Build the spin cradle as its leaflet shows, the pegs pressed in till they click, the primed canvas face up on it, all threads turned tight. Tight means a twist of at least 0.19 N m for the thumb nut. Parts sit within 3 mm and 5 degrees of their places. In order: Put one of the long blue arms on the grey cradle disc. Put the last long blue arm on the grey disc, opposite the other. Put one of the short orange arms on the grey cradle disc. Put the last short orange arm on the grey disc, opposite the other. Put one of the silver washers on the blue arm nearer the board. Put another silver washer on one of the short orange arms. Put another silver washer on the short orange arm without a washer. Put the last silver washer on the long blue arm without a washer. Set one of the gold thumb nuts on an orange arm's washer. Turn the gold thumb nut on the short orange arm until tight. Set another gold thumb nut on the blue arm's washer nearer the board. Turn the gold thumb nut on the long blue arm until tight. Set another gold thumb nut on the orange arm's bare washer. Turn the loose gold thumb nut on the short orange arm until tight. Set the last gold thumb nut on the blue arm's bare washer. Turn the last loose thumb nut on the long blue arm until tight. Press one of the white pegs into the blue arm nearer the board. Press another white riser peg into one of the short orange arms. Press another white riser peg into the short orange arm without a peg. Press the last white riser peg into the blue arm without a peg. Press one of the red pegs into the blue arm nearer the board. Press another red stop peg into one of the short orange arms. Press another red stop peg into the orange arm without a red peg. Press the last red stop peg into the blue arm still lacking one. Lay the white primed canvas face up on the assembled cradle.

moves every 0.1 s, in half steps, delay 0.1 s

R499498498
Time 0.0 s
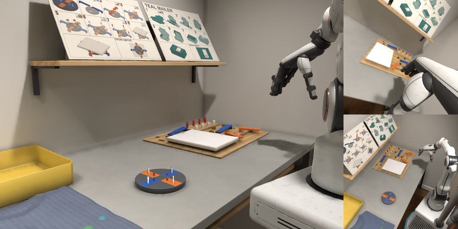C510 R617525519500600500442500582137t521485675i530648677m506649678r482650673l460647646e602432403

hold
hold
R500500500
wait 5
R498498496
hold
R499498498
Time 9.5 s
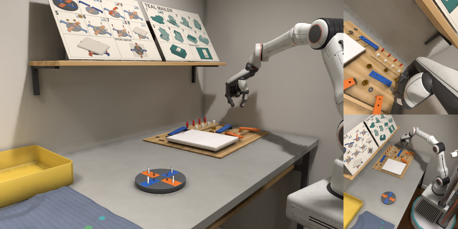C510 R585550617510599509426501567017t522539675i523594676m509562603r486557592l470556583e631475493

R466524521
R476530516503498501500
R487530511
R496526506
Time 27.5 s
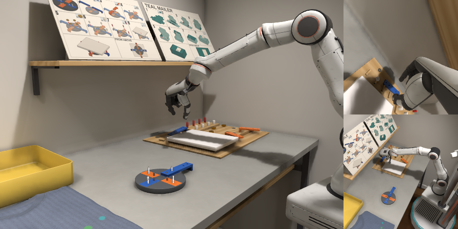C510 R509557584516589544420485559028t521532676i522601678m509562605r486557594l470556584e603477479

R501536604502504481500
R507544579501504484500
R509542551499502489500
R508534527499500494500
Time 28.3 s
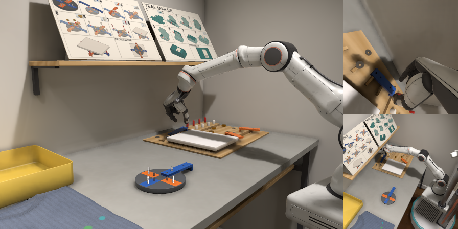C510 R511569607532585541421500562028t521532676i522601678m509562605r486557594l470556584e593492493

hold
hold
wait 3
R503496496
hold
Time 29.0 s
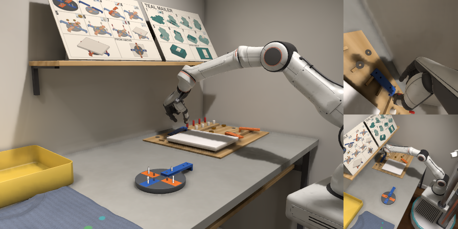C510 R511569607532585541421500562028t521532676i522601678m509562605r486557594l470556584e593492493

hold
hold
hold
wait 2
R501510497
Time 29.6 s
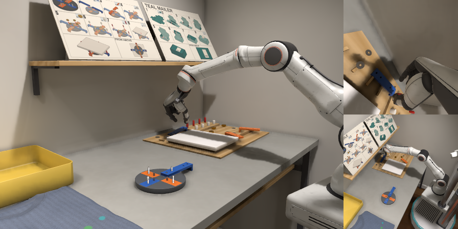C510 R511569607532585541421500562028t521532676i522601678m509562605r486557594l470556584e593492493

R501524493
R500534491
R498534492502502499500
R501530493
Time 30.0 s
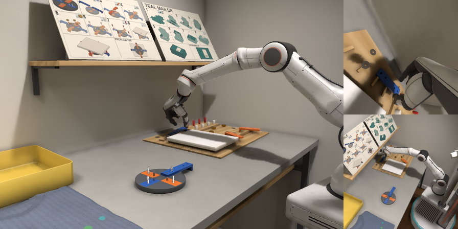C510 R511576605533585541422500562028t521532676i522601678m509562605r486557594l470556584e592493493

R500522496
R501510497
R502504499
hold
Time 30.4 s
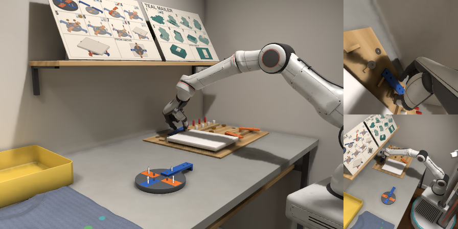C510 R510579605533585541422500562028t521532676i522601678m509562605r486557594l470556584e591494493

hold
R504498498
R504500498
R502500499
hold
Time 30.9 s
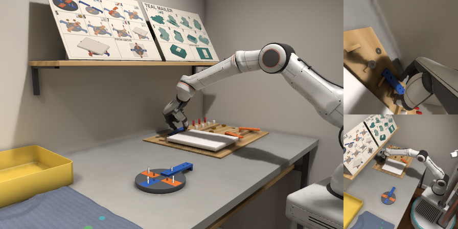C510 R510579605533585541422500562028t521532676i522601678m509562605r486557594l470556584e591494493

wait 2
R502500499
Rt500503500i499499500
R502500499t500505500i499496500
Rt500505500i500496500
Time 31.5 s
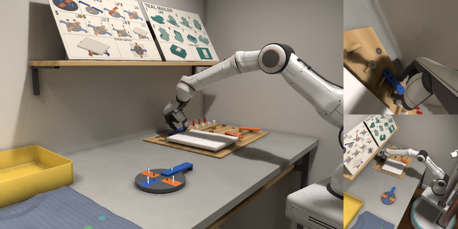C510 R510580605533585541422500562027t521534676i521601678m509562605r486557594l470556584e591494493

Rt500504500i500496500
Rt500504500i500496500
Ri500496500
Rt500504500i500496500
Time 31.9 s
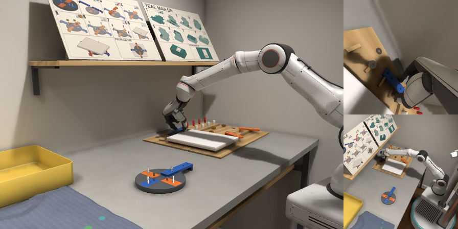C510 R510580605533585541422500562020t521539676i521596678m509562605r486557594l470556584e591494494

Rt500504500i500496500
Rt500504500i500496500
Rt500504500i500495500
Rt501506498i501493498
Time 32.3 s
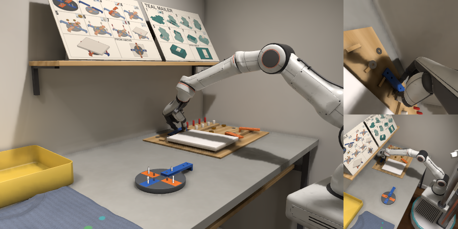C510 R510580605533585541422500562013t521543677i522592678m509562605r486557594l470556584e591494493

Rt502522493i503478493m500500496r500500497l500500497
Rt504537485i506464485r500500496
Rt504541482i507460482m500500495r500500496l501501496
Rt504541483i508459482m500500495r500500496l501501496
Rr500500496
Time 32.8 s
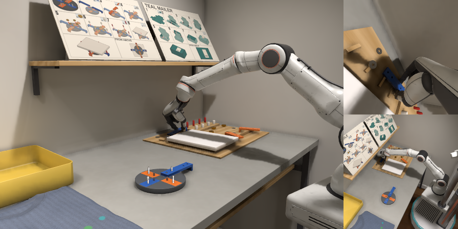C510 R510580605533585541422500562009t522546676i522590678m509562601r486557590l470556581e591494494

Rm500500496r500501496l500501497
Rm500500496r500501496l500501497
hold
R504496498m500500496r499501496l500501497
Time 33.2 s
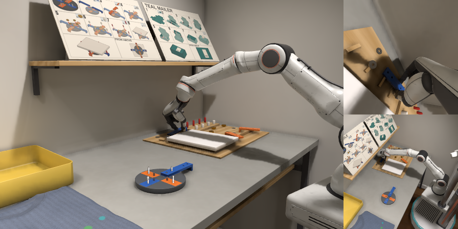C510 R510580605533585541422500562009t522546676i522590678m509563595r486558584l470558576e591494493

R504482498497500504500
R504464498495502504500m500501496r499501497l500501498
R508444485491512509500
R515436466487526511500r500502499
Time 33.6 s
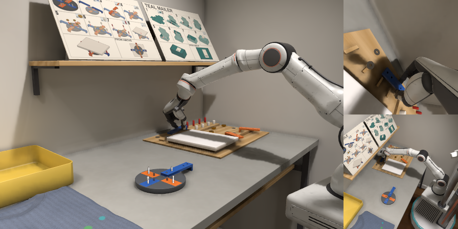C510 R511575604532587539423500564010t522546676i522590678m510563590r486559581l469559573e593492492

R521446446489540510500
R524470431493550508500
R527486423495556507500
R527490423496556506500
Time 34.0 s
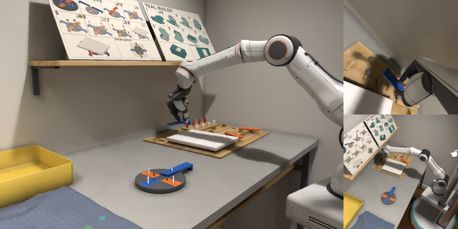C510 R515566591533592522447499584010t522546676i522590678m510564589r486560580l469559573e594486485

R529492422496556506500
R530492424495556504500
R530490424497556504500
R531492421498556505500
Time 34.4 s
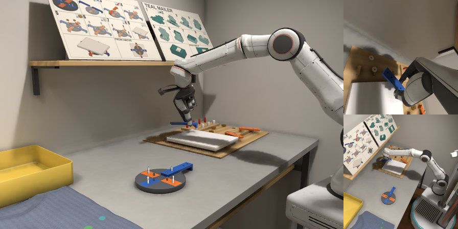C510 R521565573532594506486499599010t522546676i522590678m510564589r486560580l469559573e593483479

R534492422498556505500
R534492422498556505500
R531494421500556504500
R531494421502556504500
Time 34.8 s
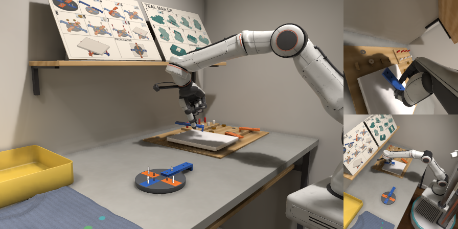C510 R527564555525597493528499596010t522546676i522590678m510564589r486560580l469559573e594480474

R533492420502556504500
R534492419502556504500
R533494420502554504500
R532494418504556503500
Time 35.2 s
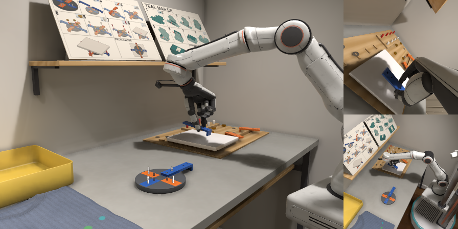C510 R532563539517598488561499579010t522546676i522590678m510564589r486560580l469559573e595478471

R529494417504556503500
R523494414504556503500
R518494412504556500500
R513494407504556498500
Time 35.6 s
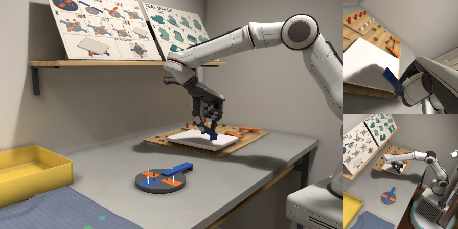C510 R537562521507599487588500548010t522546676i522590678m510564589r486560580l469559573e598476467

R505496404501556497500
R496498400499556498500
R480500394497556499500
R469500389496556500500
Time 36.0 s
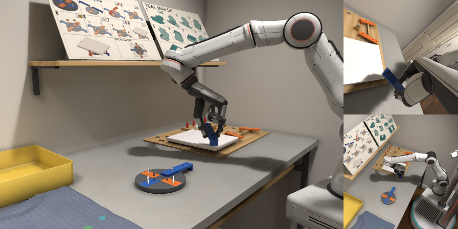C510 R536561497501599489600499502010t522546676i522590678m510564589r486560580l469559573e596475463

R454500391493552499500
R441500395492546502500
R427504402488538503500
R419504410487530506500
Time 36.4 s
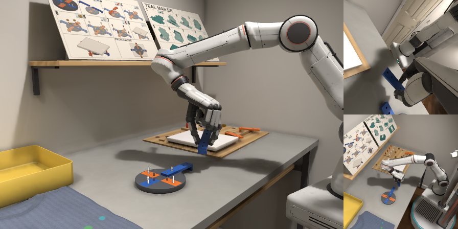C510 R524561474496599486594499465010t522546676i522590678m510564589r486560580l469559573e589480461

R411506416486526507500
R409506421485522510500
R406506425485520511500
R405504426485520511500
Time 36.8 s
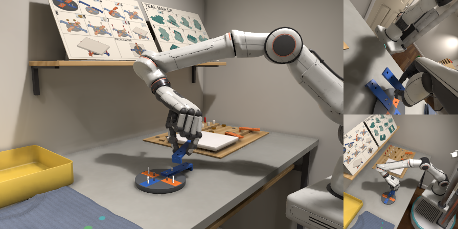C510 R503563455490597478586498449010t522546676i522590678m510564589r486560580l469559573e578490460

R405506426485518511500
R408508429488518512500
R424518439487516515500
R443530454487514515500
